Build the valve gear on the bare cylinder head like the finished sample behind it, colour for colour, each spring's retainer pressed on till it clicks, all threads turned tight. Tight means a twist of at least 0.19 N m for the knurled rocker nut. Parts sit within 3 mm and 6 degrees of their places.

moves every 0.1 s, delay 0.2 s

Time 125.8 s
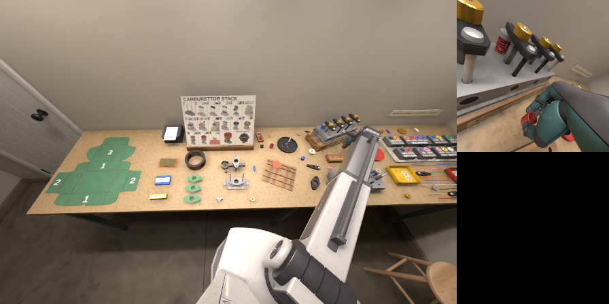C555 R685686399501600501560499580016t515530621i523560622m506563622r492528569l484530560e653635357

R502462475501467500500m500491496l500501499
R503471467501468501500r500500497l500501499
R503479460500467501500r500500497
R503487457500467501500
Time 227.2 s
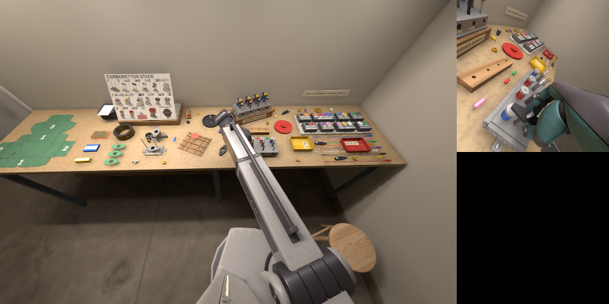C555 R522678396501600501600499504023t515529622i524566623m506566622r492529565l483531556e502627368

R501492501
R501488500t500496500r500500503l500499504
R502486500r500501506l500500505
R502491500i500501500m500501501l500501510
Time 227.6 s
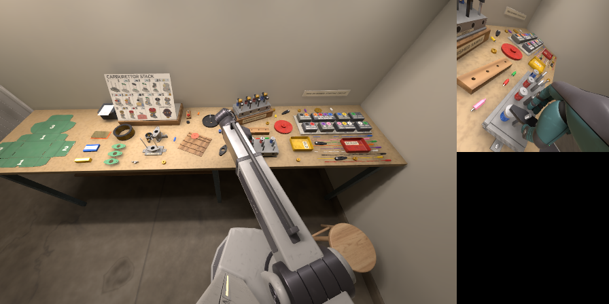C555 R522676396500600501600500503029t515526622i524569623m506570622r492528565l483531556e502625368

R501497501r499503506l500501506
Rr499502505
Rl500501502
Rr500501503l500501502
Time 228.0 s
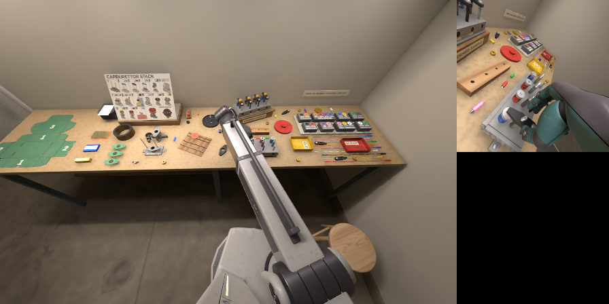C555 R522672396500600501600500503032t515524622i524571623m506571623r492531573l482531565e502622368

Rr500500502l500501502
Rr500500502l500501502
Rr500500502l500500504
R501498500t500499500i500501500m500501500r500500501
R500493500t500496500i500505500m500505500l500500502
R497489499500499500500t500495500i500505500l500500501
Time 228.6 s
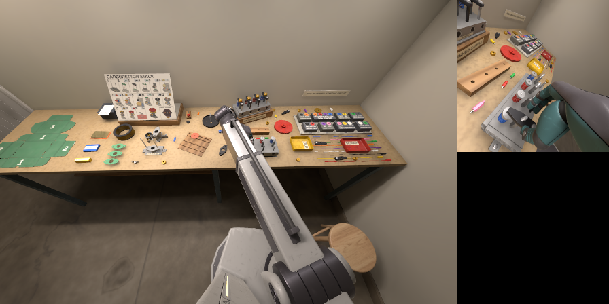C555 R522672396500600501600500503032t515524622i524571623m506571623r491531578l482532569e502622368

R487490497500496500500
R474492495500493500500
R462496493499491500500
R454499491499489500500
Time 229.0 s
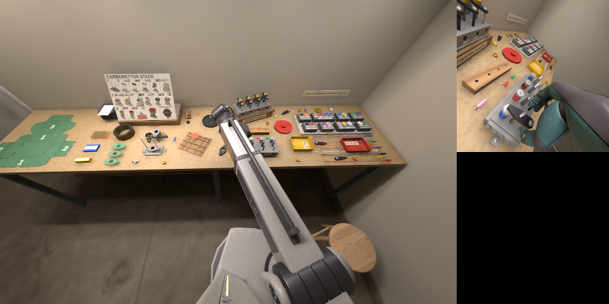C555 R517668395500600501600500507042t515519622i524576623m506576623r491532578l482532570e500619366

R451500491500488501500
R450500490500488501500
R451500490500488501500
R451500490500488501500
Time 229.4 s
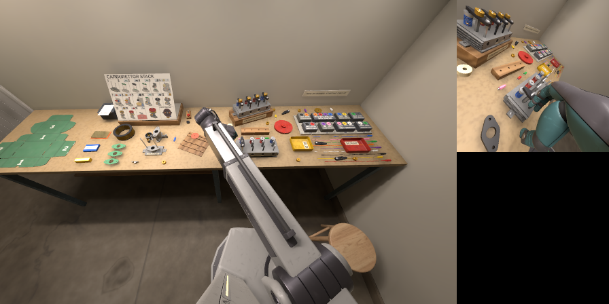C555 R496668391501600500597499524042t515519622i524576623m506576623r491532578l482532570e484618360

R451500490500488501500
R450500491500488501500
R450500491499487501500
R450500490499487500500
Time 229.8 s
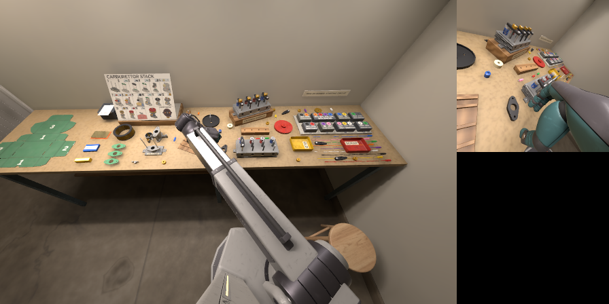C555 R473668387500600501591499542042t515519622i524576623m506576623r491532578l482532570e467618352

R450499490500488501500
R451499491500488501500
R450500491500488501500
R450500490500488501500
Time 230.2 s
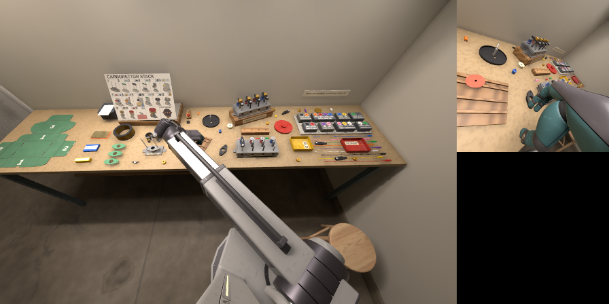C555 R451667382501600500581500558042t515519622i524576623m506576623r491532578l482532570e450618346

R450501490500488501500
R451504491500488501500
R452509491499488501500
R454514491499488501500
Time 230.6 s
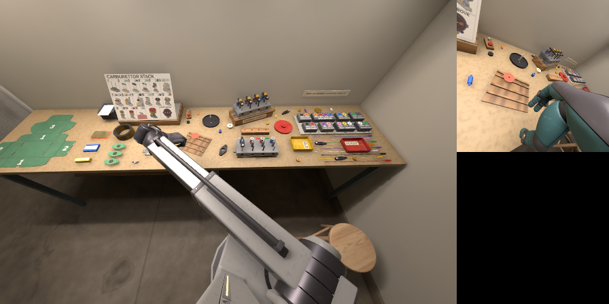C555 R427668378501600500569499572042t515519622i524576623m506576623r491532578l482532570e432618340

R458523492500487501500
R464532493500487500500
R474540495500488500500
R486542498500490501500
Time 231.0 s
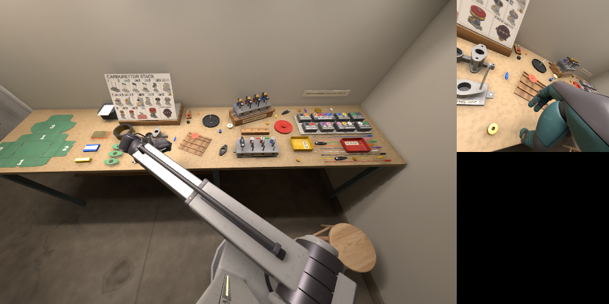C555 R409675374501600500556500583042t515519622i524576623m506576623r491532578l482532570e417624335

R494536499500493502500
R499527500500496501500
R502514500
R502504500
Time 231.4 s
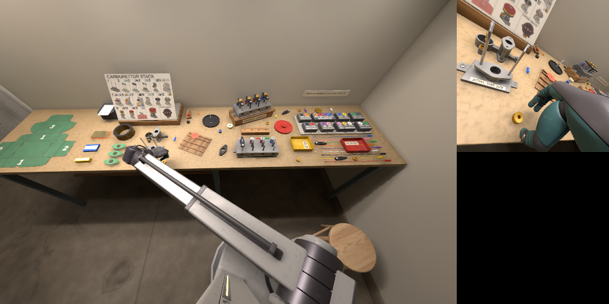C555 R401693373501600500542500591042t515519622i524576623m506576623r491532578l482532570e413639332

hold
hold
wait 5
R501499502
hold
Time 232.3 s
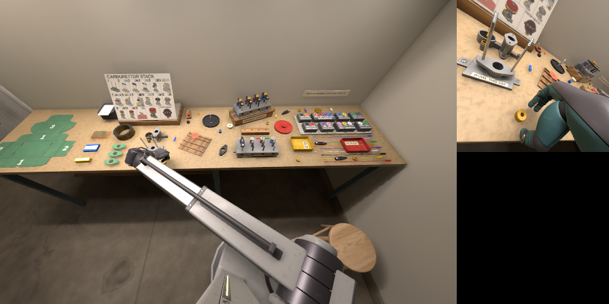C555 R401696373501600500542500591042t515519622i524576623m506576623r491532578l482532570e413642332

hold
hold
R498501503t500506500i500496500m500496500
R495504506t500507500i500495500m500494500
R496509506i500494500
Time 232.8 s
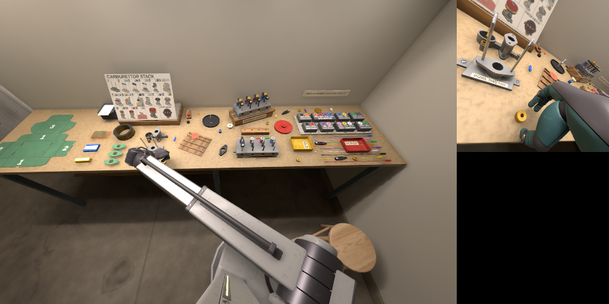C555 R401696373501600500542500591042t515519622i524576623m506576623r491532578l482532570e413642332

R498511505t500505500i500494500m500494500
R500509503t500505500i500494500m500494500
R501505501i500494500m500494500
R501502500t500505500i500494500m500494500
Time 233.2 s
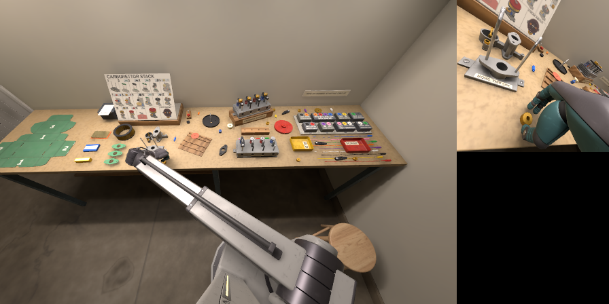C555 R399699375501600500542500591030t515525622i524570623m506571623r491532578l482532570e411645334

R501500500500499500500t500505500i500494499m500494500
Rt500500499i500494499m500500499
Rt500505498i500498500m500497499
Rt501512496i499497499m500495497r500499497l501500498
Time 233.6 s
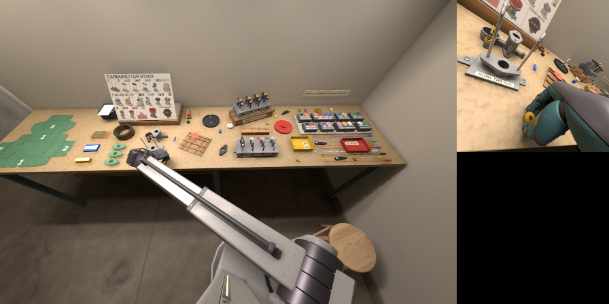C555 R399701375501600500542500591019t515529623i524563623m506564624r491532578l482532570e411647334

Rt501514496i499497499m500494498r500499496l502499496
Ri499496499m500494498r500499496
Rt501511497i499495499r500499496l502499496
R501498501i499494499m500493498r500499496l501499496
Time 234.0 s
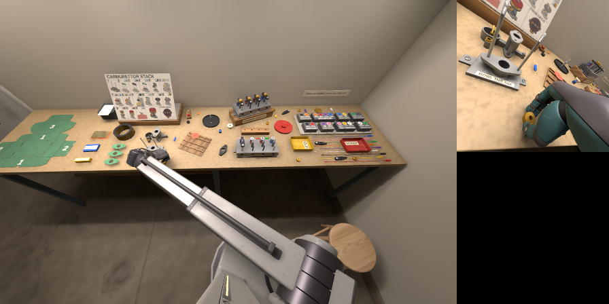C555 R399701375501600500541500591018t515530622i524562623m506563623r491531576l483532568e411647334

R501493501t501512497r500499496l501499496
R501485501500499501500t501512496r500499496l501499496
R502475501500493501500m499493497r500499496l501500497
R505466501500485500500t501513496r500499496
